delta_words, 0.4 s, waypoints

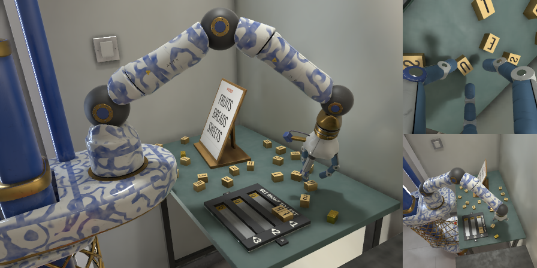R 286 464 820, -8 94 33, 72 -17 67, 44, tips 0 -30 147, 26 15 147, -26 15 147. Base. Camera 523, -3 36 93, 100 8 0

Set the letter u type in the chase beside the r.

R left 1 down 5 away 3 tipaway 0 close 1t500500500i500500500m500500499 B500500500
